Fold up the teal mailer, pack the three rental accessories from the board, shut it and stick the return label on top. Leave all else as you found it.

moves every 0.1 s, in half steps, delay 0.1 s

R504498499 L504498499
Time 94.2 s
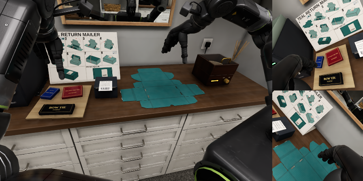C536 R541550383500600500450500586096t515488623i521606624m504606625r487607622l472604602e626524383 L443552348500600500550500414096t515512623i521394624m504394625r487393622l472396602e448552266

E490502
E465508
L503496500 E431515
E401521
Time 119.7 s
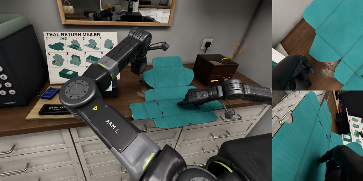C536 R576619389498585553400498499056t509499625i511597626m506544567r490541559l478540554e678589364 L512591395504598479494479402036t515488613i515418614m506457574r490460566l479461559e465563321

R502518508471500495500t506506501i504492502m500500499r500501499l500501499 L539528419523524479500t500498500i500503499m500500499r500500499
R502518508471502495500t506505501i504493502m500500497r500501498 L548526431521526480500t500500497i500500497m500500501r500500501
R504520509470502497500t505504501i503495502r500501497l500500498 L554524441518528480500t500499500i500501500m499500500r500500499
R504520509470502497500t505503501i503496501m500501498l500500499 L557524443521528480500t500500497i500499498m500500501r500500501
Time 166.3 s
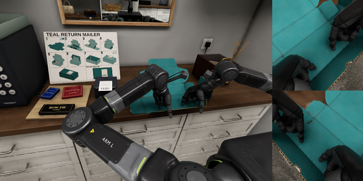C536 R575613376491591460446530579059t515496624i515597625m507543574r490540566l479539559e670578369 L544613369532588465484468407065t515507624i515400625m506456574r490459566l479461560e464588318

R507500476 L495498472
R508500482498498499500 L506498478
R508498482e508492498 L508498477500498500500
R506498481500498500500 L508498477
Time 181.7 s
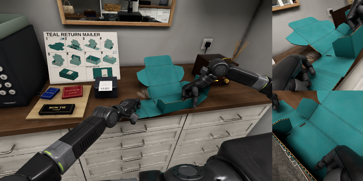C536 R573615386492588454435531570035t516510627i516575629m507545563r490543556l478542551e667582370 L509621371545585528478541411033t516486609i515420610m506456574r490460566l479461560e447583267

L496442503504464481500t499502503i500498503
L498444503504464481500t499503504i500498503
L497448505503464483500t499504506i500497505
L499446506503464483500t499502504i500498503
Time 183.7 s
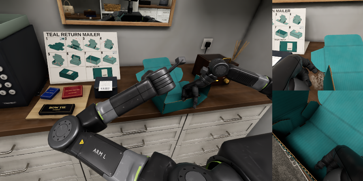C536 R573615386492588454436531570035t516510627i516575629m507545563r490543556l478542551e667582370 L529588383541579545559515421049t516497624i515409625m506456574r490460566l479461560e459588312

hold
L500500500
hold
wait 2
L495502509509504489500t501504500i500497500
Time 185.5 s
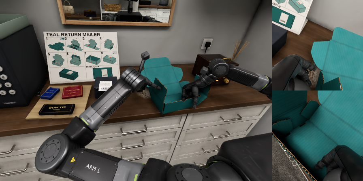C536 R573615386492588454436531570035t516510627i516575629m507545563r490543556l478542551e667582370 L523594393575556536557472423066t517509623i515400625m506456574r490460566l479461560e455595301

L494518510467492481500t502497501i500497499
L494518510467492481500t502498501i501494499
L493520512467492481500t501495501i500497499
L492526518468498480500t501499500i500495499
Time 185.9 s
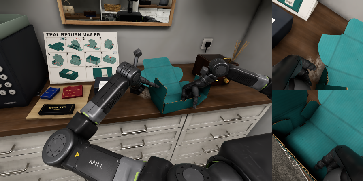C536 R573615386492588454436531570035t516510627i516575629m507545563r490543556l478542551e667582370 L521598395581552527556448435066t518508623i515398625m506456574r490460566l479461560e457595305

L494530527473504478500
L500530532487516479500
L505526532502526480500
Ri499507499 L509520528512532484500
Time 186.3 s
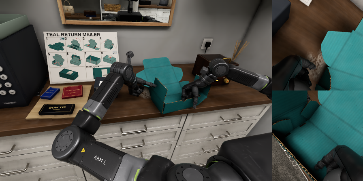C536 R573615386492588454436531570035t516510627i516575629m507545563r490543556l478542551e667582370 L521604399589544515543432441066t518507623i515396624m506456574r490460566l479461560e460597310

L513512521514532483500
L516508516513534485500
L519504511512532486500
L520494497511526492500
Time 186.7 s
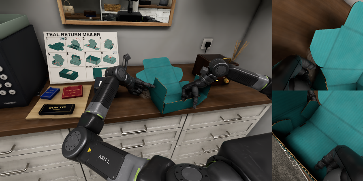C536 R573615386492588454435531570035t516510627i516575629m507545563r490543556l478542551e667582370 L523606403595532497520434428066t519507623i515396624m506456574r490460566l479461560e464602313

L520484481510516499500t499500500
L518476471511512501500
L519476467510510503500
L520478468508508502500
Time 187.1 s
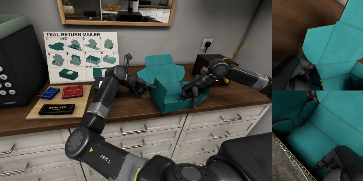C536 R573615386492588454435531570035t516510627i516575629m507545563r490543556l478542551e667582370 L526603399594531488510439421067t518507623i515395624m506456574r490460566l479461560e466603314

L522482464506506501500
L523484463504504500500
L523488463503502502500t499496501i501507502
L520496477499490506500i501509503
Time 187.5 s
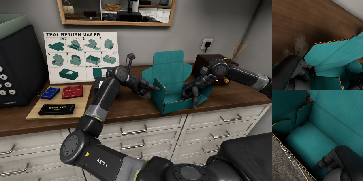C536 R573615386492588454435531570035t516510627i516574629m507545563r490543556l478542551e667582370 L529600393594533487509443419068t518507623i515392623m506456574r490460566l479461560e463604311

L517504491497478510500t498493503i501504502
L517508498500468512500t498491502i501504502m500500499r500500499l500500499e486486485
L520510497505466512500t499490501i500505501m500500497r500500498l500500498
L520512497508466514500t499497500m500500499r500500499l501500500
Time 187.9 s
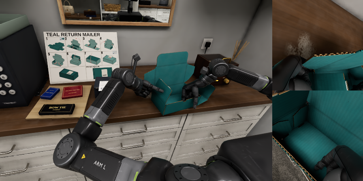C536 R573615386492588453435531570034t516509627i516573629m507545563r490543556l478542551e667582370 L532601391592539501525444421060t516502626i516398625m506456574r490460566l479461559e461602307

Ri499508499 L522516498510468515500t499496501i499507502m500500499r500500499l500500499
Ri499508499 L522520498511470518500t498493500i499510502m500500498r500499498l500500499
Ri499508499 L519524499513470521500t498491500i499510502m500500497l500500498
L517528498513472521500m500500497r500499498l501499498
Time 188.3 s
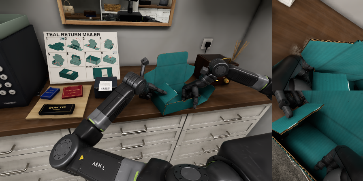C536 R573615386492588453435531570034t516509627i516573629m507545563r490543556l478542551e667582370 L534604392585547523546454425056t516501625i516403626m506456571r490459563l478461558e459602305

L511528501511472522500t499492500i499508501r500500498
Ri499508499 L502516508504474525500t499491500i499510501l500499499
Ri499508499 L494504515496476532500t499490500i499511500m500500499r500500498l500500499
Ri499508499 L488496514490476534500t499489500i500510500m500500498r500499498l500500498
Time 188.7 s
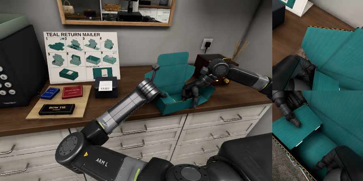C536 R573615386492588453435531570035t516509627i517574629m507545563r490543556l478542551e667582370 L535608393571558540565467432047t517495625i516410627m506456569r490459561l479460556e462603308

Ri499508499 L484492507489472533500i500507500m500500498r500500498
Ri499508499 L486492501489468528500t498495500i500500499m501500500r499500500l501500500
Ri499508499 L488492498487466527500t497503500i500493499m500500504r500500502l500500502
L497492489483474527500t497508499i500488498m500500506r500500502e535464556
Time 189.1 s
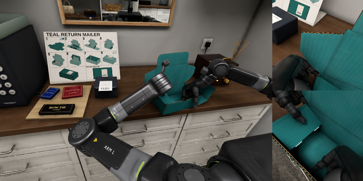C536 R573615386492588453435531570035t516509627i517574629m507545563r490543556l478542551e667582370 L532607395550573546582477447041t518493625i515417627m507456568r490459560l479460554e467599319

L510490478481484526500t497505499i500492499m499500506r500500502l501502503e532450553
Ri499508499 L519488470483496527500t496504499r500500502l501502503e525442542
Ri499508499 L524488465488502525500t495501499i499500500m500500501r500500502e517440530
Ri499508499 L525490464494512522500r500500502l500500501e506444517
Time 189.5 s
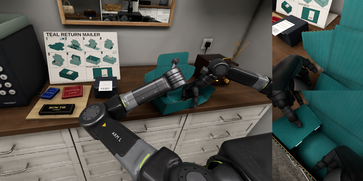C536 R573615386492588453435531569035t516509627i517574629m507545563r490543556l478542551e667582370 L533605390532585541590487458053t517500624i515408625m506457574r490459563l479462558e473590329

Ri499508499 L524492465497518517500t495499500i500501500r500500502l500499501e501454507
Ri499508499 L516496477499516511500e496472500
Ri499508499
Ri499508499 Lt496499500r500501501
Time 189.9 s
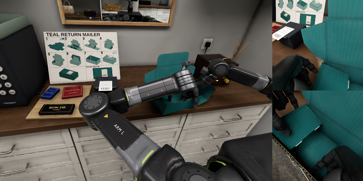C536 R573615386492588453435531570035t516509627i517574629m507545563r490543556l478542551e667582370 L536604385527589538586495450052t516499624i515409625m506457574r490459565l479461559e474581331

Ri499508499
Ri499508499 Lt496499500
R509514489i499508499 L501500498
R515506481i499508499
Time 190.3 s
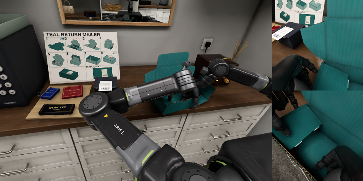C536 R573615386492588453435531570035t516509627i517574629m507545563r490543556l478542551e667582370 L536604385527589537586495450051t515499624i515409625m506457574r490460566l479461559e474581331

R520494477
R517482478
R510458487497500498500i499503499
R497430501496502500500 Lt497499500
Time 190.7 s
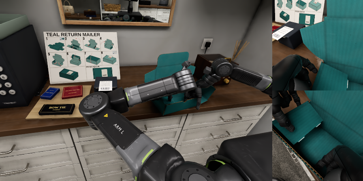C536 R576613382494587452436533569035t515511627i516578629m507545563r490543556l478542551e670581369 L536604385527589537586495450051t514498624i515409625m506457574r490460566l479461559e474581331

R493442505t500484497i499523496m500500502r500500502l500499501 Lt497499500
R495470502t500486498i499522497m500499511r500498510l501498508
Rt500495499i500512498m500499509r500498508l501498507
Rt500509501i500495501m500500503r500499502l501500502 Lt498499500
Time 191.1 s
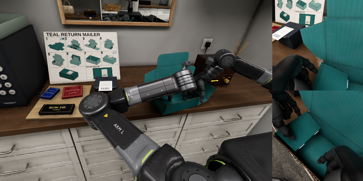C536 R575604383493587450436535569056t515498625i515595627m507543570r490541562l479540556e668577370 L536604385527589537586495450051t514498624i515409625m506457574r490460566l479461559e474581331

R501498498t500494499i500505499m500500502r500500502l500500501 L501498498500500500500
R493488501496504503500m500500503l500500502
R482476504490508506500t500490498i500508498r500500502l500500502
R475468507484510507500i500503499r500500501l500500501
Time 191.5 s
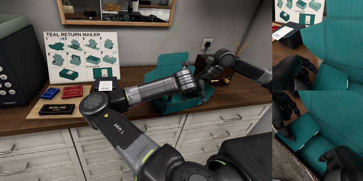C536 R574602383491585448437536569062t515494625i515599626m507543574r490541565l479539559e667576370 L537604385527589537586495450051t514498625i515409625m506457574r490460566l479461559e474581331

R473466508483512506500t500499500 Lt499499499
R467466509479516509500
R458470509474520513500i500503499
R448480503474524518500
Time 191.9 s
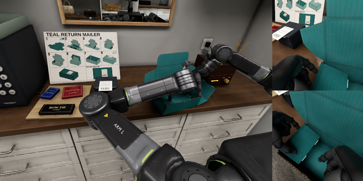C536 R569596385482578440441541570063t515493624i515597626m507544575r490541566l478539559e663575372 L537604385527589537586495450051t514499624i515409625m506457574r490460566l479461559e474581331

R442492493478528519500 Lt499499500
R443514484483528518500
R447538479487526515500 Lt500499501
R463538484491518511500
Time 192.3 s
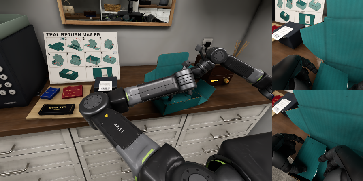C536 R557596384462565434449545574062t515493625i515597626m507544575r490541566l478539559e659579373 L537604385527589537586494450051t514498624i515409625m506457574r490460566l479461559e474581331

R483520490
Lt499498500
R501500498i500505499 Lt500499500
Ri499505498
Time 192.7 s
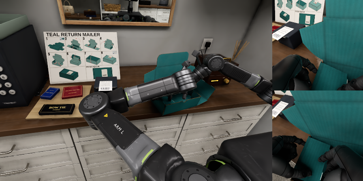C536 R553600382456562435452545575062t515493625i516597626m507544575r490541566l478539559e659583372 L536604385527589537586495450050t515498624i515409625m506457574r490460566l479461559e474581331

Ri499505498 Lt501500500
Ri499505498 Lt500501500
L496494495495504493500e488492489
L491488492487508481500e472480473
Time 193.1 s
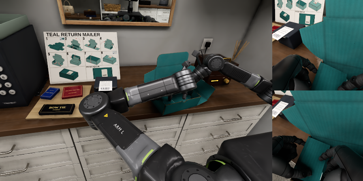C536 R553600382456562435452545575064t515493625i515601625m507544575r490541566l478539559e659583372 L537604385527589537586494450050t515498624i515409625m506457574r490460566l479461559e474581331

R499502497 L485484489482514474500e460482461
R499502497500502500500e502496501 L485484489482520476500e461494460
R499502497 L487488490487528481500e464504459
L488490493492534489500
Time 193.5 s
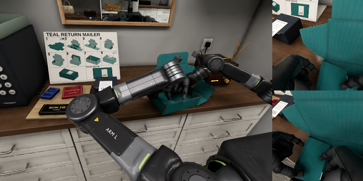C536 R553600382455562435452544576065t515493625i515602624m507544575r490541566l478539559e659583373 L535602383543587523578476443051t515498624i515409625m506457574r490460566l479461559e467579325

L488496493497538494500
R499500497i500501500 L488498493497538496500
R498500499 L488498493499538497500
L489500496502538501500e486518476
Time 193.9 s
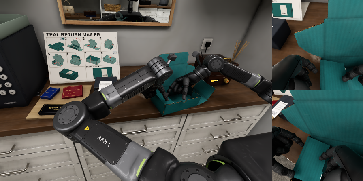C536 R553600382455562436452544576065t515493625i515602625m507544575r490541566l478539559e659583372 L532601381551585508561471426051t515498624i515409625m506457574r490460566l479461559e462580317

L490502497503538506500
R499500497i500500499 L493506496508536511500
Ri500499500 L493508496512532516500
L495512497515528518500
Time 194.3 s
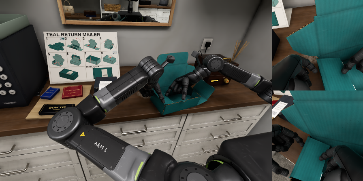C536 R552600382455562436452544576064t515493625i515601624m507544575r490541566l478539559e659583372 L530602380548588499541476412051t515498624i515409625m506457574r490460566l479461559e459582313

Ri500497501 L499514497520518521500
Ri500496501 L502516497528506520500
R501500498i500495502 L506516497532498520500
R499502497 L506516497533494519500
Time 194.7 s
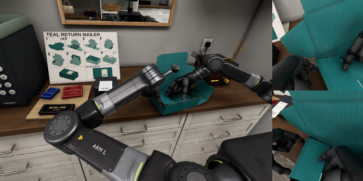C536 R552601382455562436452544576063t515493625i515599625m507544575r490541566l478539559e659583373 L529606380536593508534495406051t515498624i515409625m506457574r490460566l479461559e458584311

R496510495496502500500i500496501 L508508498524494514500
R492520493493506501500 L505504498
R486526492491508500500i500499500
R484528491491506500500i499502499 L504498500
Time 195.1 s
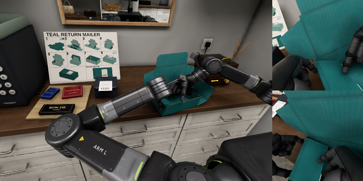C536 R551603382453560435454546576061t515493625i516594627m507544575r490541566l478539559e659584372 L530608381528593522537510408051t515498624i515409625m506457574r490460566l479461559e458586311

R480524491493506501500i499503499
R476522489492506502500
R476514489492506502500 L504498500i500499500
R476508489493506501500
